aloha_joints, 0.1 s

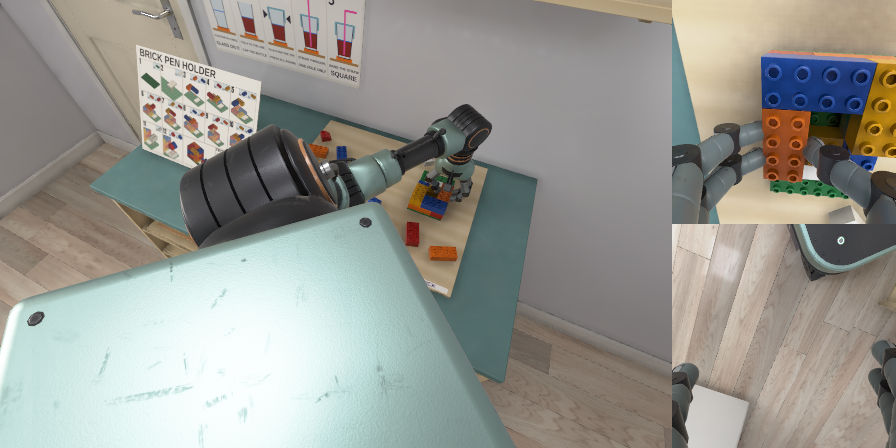R joints -27 19 100 17 -72 -67, 247 -334 653, 0 0 -100, 34 94 0, 126, tips 0 -75 146, 12 74 147, -12 74 147. L joints 20 34 77 30 -90 -53, 533 486 855, 15 6 -99, -69 72 -6, 25, tips 0 22 144, 12 -20 145, -12 -20 146. Torso joints 748. Base. Head 71 55. Camera 70 64 1498, 19 54 -82, 94 -33 0
[0.351, 0.598, 1.344, 0.528, -1.575, -0.931, 0.20, 0.000, 0.022, 0.144, 0.012, -0.020, 0.145, -0.012, -0.020, 0.146, -0.475, 0.324, 1.737, 0.303, -1.255, -1.164, 1.00, 0.000, -0.075, 0.146, 0.012, 0.074, 0.147, -0.012, 0.074, 0.147, 0.748, 0.000, 0.000, 0.000, 1.235, 0.968]

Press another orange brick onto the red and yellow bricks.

[0.359, 0.585, 1.307, 0.520, -1.566, -0.946, 0.08, 0.000, 0.005, 0.137, 0.012, -0.007, 0.141, -0.012, -0.007, 0.142, -0.473, 0.322, 1.741, 0.299, -1.264, -1.163, 1.00, 0.000, -0.075, 0.146, 0.012, 0.074, 0.147, -0.012, 0.074, 0.147, 0.747, 0.000, 0.000, 0.000, 1.235, 0.968]
